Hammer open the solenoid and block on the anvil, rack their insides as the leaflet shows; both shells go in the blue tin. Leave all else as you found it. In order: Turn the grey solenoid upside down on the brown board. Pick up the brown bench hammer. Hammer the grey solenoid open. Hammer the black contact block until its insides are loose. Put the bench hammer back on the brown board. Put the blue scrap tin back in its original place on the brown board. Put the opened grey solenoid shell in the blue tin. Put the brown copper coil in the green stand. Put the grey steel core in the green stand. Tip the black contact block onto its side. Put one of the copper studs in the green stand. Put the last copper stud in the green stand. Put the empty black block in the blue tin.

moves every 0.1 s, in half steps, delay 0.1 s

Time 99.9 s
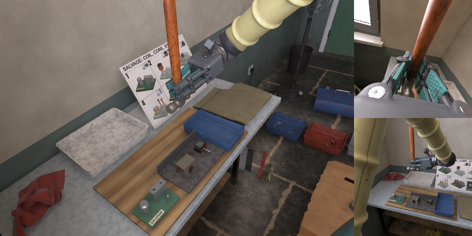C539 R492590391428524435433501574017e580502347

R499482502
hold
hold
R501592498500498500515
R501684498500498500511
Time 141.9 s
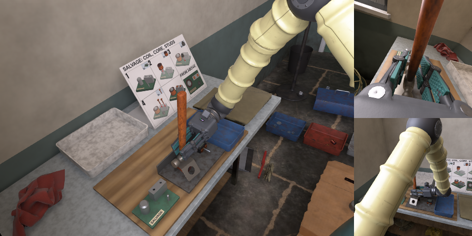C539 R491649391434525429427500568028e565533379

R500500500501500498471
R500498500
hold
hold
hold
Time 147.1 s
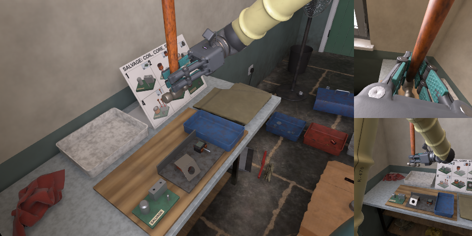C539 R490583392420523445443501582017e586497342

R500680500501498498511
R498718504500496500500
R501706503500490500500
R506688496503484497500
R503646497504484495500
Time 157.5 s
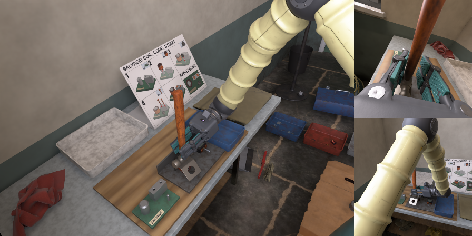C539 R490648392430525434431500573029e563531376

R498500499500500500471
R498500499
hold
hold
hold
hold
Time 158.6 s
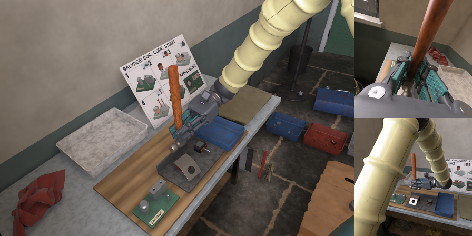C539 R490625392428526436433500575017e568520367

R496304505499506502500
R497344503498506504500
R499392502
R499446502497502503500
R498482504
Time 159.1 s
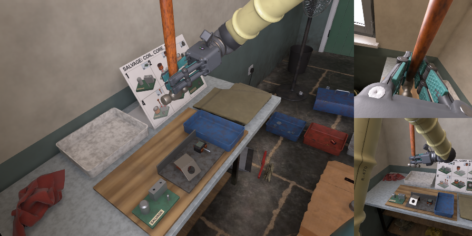C539 R489583393425525439437500578017e581500344

hold
hold
R501596498500500500515
R501692498500500500511
R497730503500498500500
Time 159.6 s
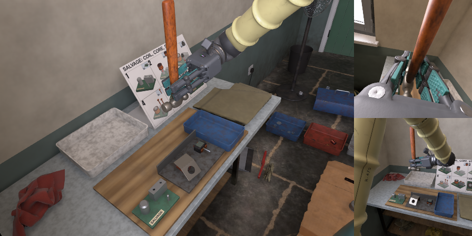C539 R489596392425524439437500578031e580502347

R500714500501496498500
R504682495502494496500
R504636495503492497500
R501588498503494497500
R501540498
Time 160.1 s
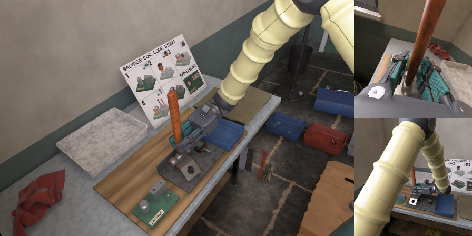C539 R489643393428524435433500575028e564528373

R501510498
R500500500501500498500
hold
hold
R501498498500500500471
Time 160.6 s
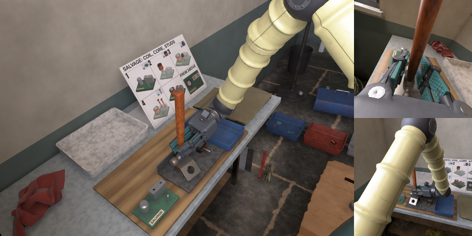C539 R489648393429525435432501574028e562531375

hold
hold
hold
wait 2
R500460500
R500412500500502500500
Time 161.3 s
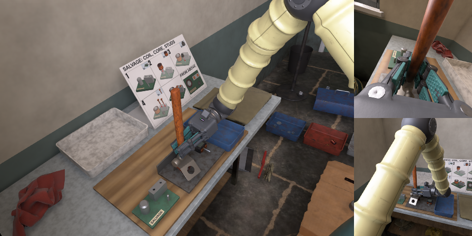C539 R489648393429525435432500574017e562531375

R499356497502506501500e549410430
R497318497499512502500
R498302499499516502500
R497304497498516504500
R497340497498512504500
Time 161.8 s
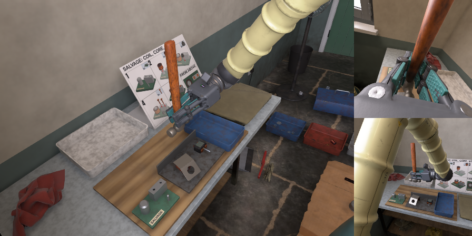C539 R489609393423525441439501579017e575508354

R498386499498510504500
R499442502
hold
hold
hold
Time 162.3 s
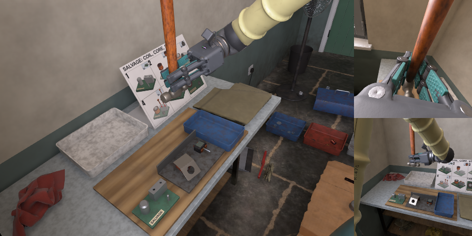C539 R489583392419524447445500584017e584497339

R500586500500500500515
R501678498500498500511
R498720504498496499500
R501702503501492498500
R504684495503486497500
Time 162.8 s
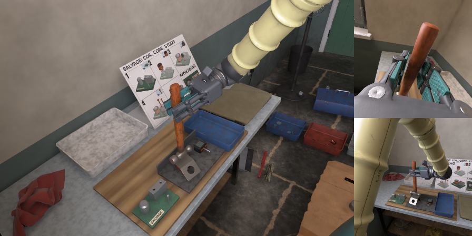C539 R489614393419523445444500583029e574509356

R504644495502482496500
R502602501502484496500
R503552499503490497500
R502516496
hold
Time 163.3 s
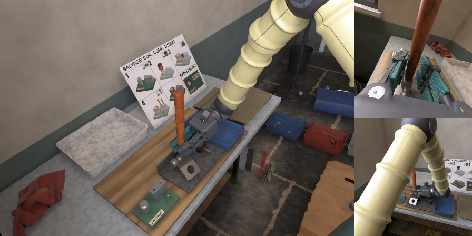C539 R490648392428525435433500575029e562531375

hold
R500500500500500500471
hold
hold
hold
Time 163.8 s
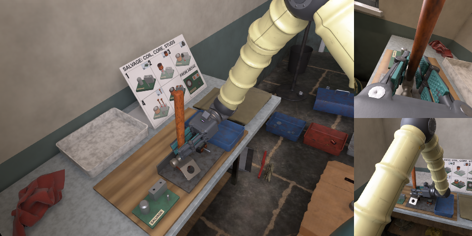C539 R490648392428525435433500574024e562531375

hold
hold
R500460500
R500412500498502499500
R500352500500506500500
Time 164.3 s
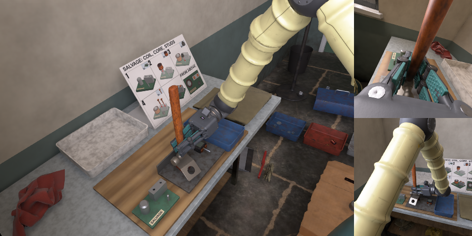C539 R489643392428525436434501575017e563529374

R500312500499510502500
R500294500498510504500
R498304499498512505500
R498346499498510505500
R498392499496506505500
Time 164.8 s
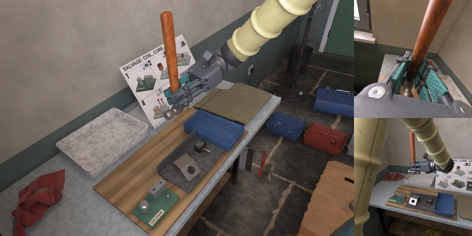C539 R489593392421524443441500581017e578503348

R499446502497504503500
R499484502
hold
hold
R500588500500498500514
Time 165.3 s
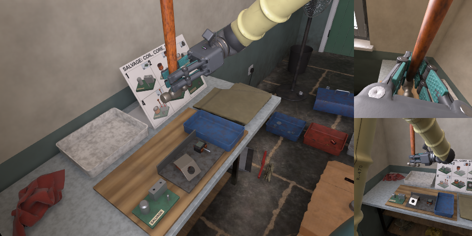C539 R489583392420522445443501582017e583498340

R500678500500498500512
R498718504500498500500
R500708500501494498500
R504686495504488495500
R502648496504486495500
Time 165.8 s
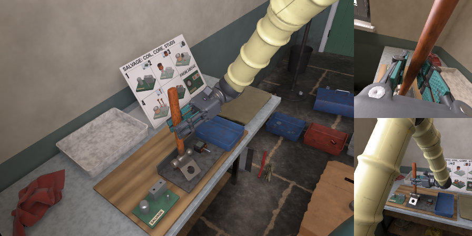C539 R489630392422522441440501580029e570516363

R501598498504488495500
R502548496504492495500
R502514496
hold
R499500502500500500500
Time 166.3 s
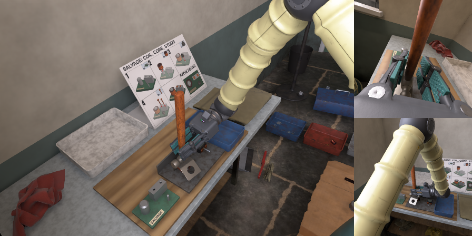C539 R490649392428525436434500575030e561531374

R499500502500500500470
hold
R500500500
hold
hold
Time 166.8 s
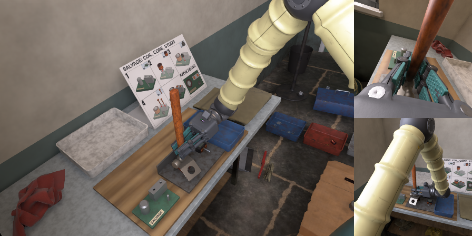C539 R490648392428525436433500575017e561531374

hold
R500460500
R500412500500502500500
R498356499500506500500
R498320499499510502500
R499300502498514504500
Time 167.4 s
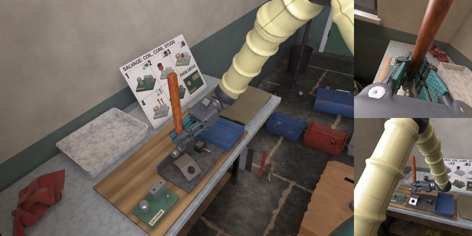C539 R489631392426525437435501576017e566519365

R499302502498514505500
R498340499498512505500
R498388499497508503500
R497442501497504503500
hold
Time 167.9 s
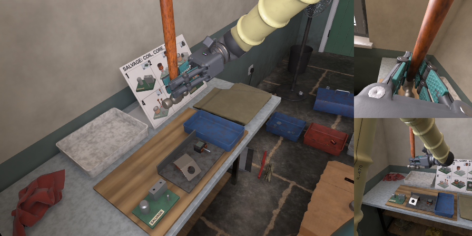C539 R489585392419523446445501583017e581498340

R499498502
hold
R501510498500500500514
R501582498500500500512
R500664500501498498500
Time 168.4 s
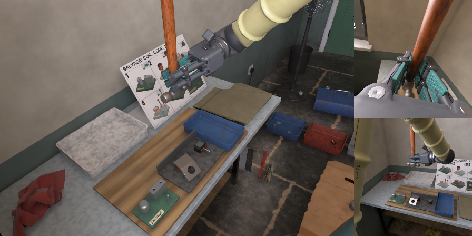C539 R489584392419522446445501583019e582498340

R498708504
R500706500501492498500
R504694495503486497500
R503650497503484497500
R503602499502484495500
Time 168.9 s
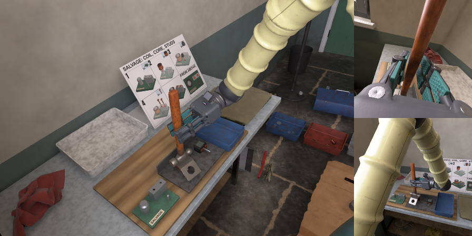C539 R490634392422523441440500580030e566521367

R503552497503490497500
R502518496503496499500
hold
R500498500501500498500
R500498500501500498471
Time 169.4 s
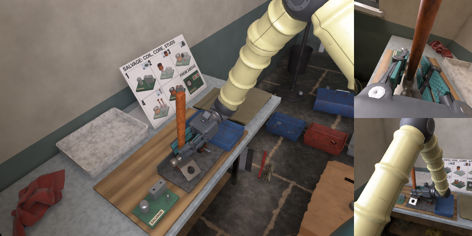C539 R490649392428525435433500575029e561531374

hold
hold
hold
hold
hold
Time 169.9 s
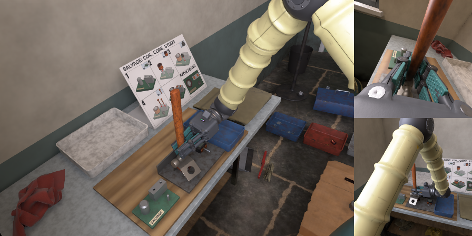C539 R490648392428525436433500575017e561531374

R498460499
R498410499500502500500
R500350500500504500500
R500310500499506502500
R499294502498508504500
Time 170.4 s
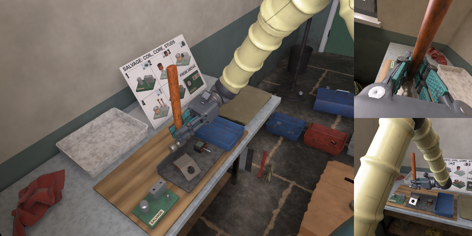C539 R490625392426526437435501576017e566519364

R497304501497510503500
R499342502497508503500
R500392500498504504500
R498444504
R499482502
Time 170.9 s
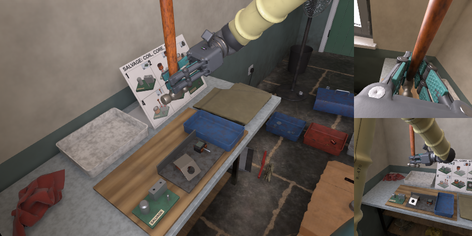C539 R490583392422524442440500580017e580499340

hold
hold
R500592500500500500514
R500684500500500500511
R497726503498498499500
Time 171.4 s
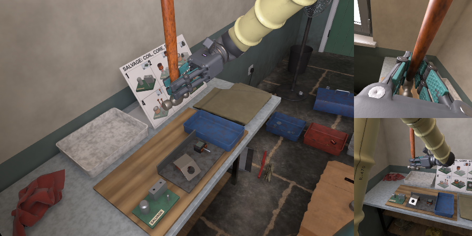C539 R490589392422524442440500580018e579501343

R500712500501494498500
R502690495503492497500
R502646495503492497500
R501598498502492496500
R501546498
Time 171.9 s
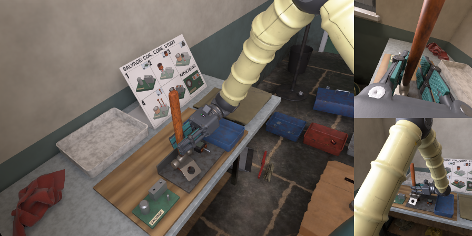C539 R490645392426524437435500576029e563527371

R500512496503498499500
hold
R499498502501500498500
R499498502
hold
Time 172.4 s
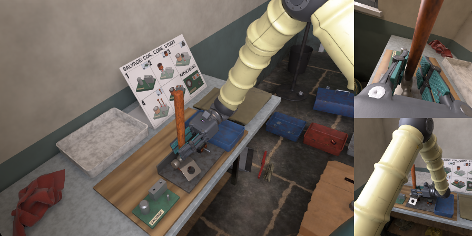C539 R490648392427525436434500575029e560531374

hold
hold
R500500500500500500471
hold
hold
hold
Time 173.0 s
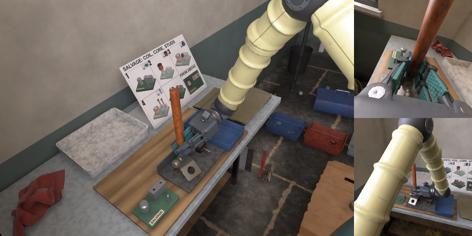C539 R490648392427525436434500575017e560531374

hold
hold
R503484503
R509468513
R526470534500498500500
R544482557499496502500
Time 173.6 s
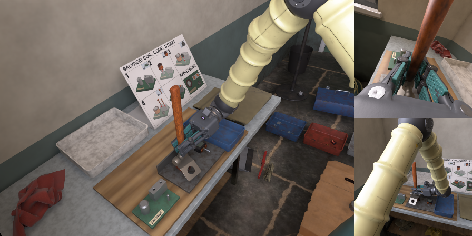C539 R491645393427526436434500575017e561529372

R556498576497496503500
R561506580497496503500
R554516570
R542526554499498502500
R522534530
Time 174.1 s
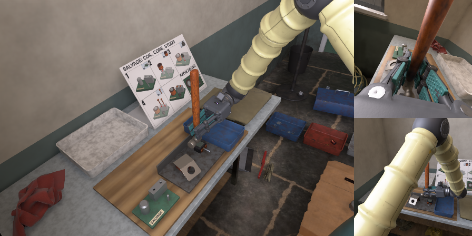C539 R505645412429524433432501573017e570534383

R507534510
R499520497
R499504497
hold
hold
